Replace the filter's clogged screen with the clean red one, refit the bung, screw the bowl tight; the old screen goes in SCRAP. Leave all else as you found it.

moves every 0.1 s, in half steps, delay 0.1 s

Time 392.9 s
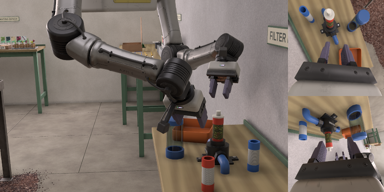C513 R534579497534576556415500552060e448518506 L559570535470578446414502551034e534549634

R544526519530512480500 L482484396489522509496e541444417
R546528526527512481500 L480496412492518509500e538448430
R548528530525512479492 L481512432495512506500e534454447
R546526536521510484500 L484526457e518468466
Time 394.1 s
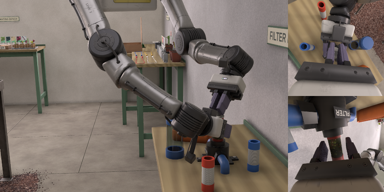C513 R556590513559539571423500564052e473530524 L552575509455572447423500564012e545532610

R500500500500500500465
hold
hold
hold
hold
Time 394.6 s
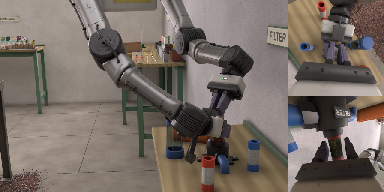C513 R556590513559539571423500564042e474530524 L552575509455572447423500564012e545532610

hold
hold
hold
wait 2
L500490500
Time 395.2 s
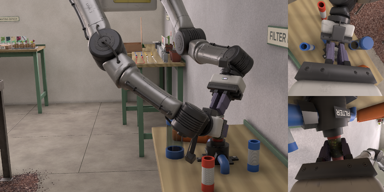C513 R556590513559539571423500564030e474530524 L552575509455572447423500564012e545532610

L500474500
L503456503
L505448509500496500500
L510470532500490500500
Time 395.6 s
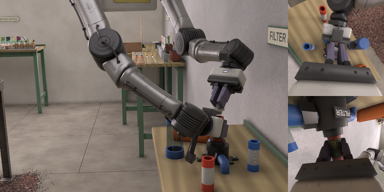C513 R556590513559539571423500564030e474530524 L552568509456572447423500564012e546533611

L517494551501484498500
L526516574504476498500
R500498500 L532528589504470498500
R500488500 L534534596504468498500
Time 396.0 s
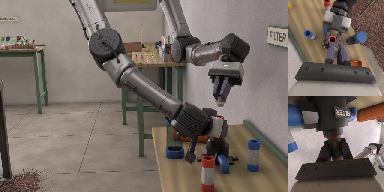C513 R556590513559539571423500564030e474530524 L557568522465574442414500552012e543541622

R500476500 L535534598504468498500e481546594
R499458502499498502500 L537534596504468498500
R498448506497496503500e451494474 L537536599506468500500
R494460516492492506500 L535534598506468500500
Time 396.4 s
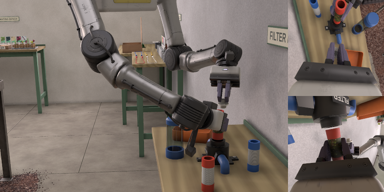C513 R556584514558541571423500563030e468531522 L564575544481576438404500529012e538552642

R492480525487488510500 L537534599507468498500
R493496536481482513500 L537534602507468498500
R491506539479478516500 L535534598506468500500
R489510538476478516500 L532530589504472501500e470504566
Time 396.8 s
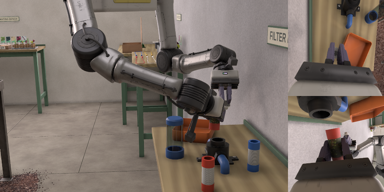C513 R554581520547553571416501555030e462529518 L572582566497579438400500505012e530556660

R488510537474478515500 L528526578503476500500e478502557
R490510536474478512500 L521520556503482500500e482500540
R491512539474478512500 L513512534503488500500
R490510536474478512500 L507506514
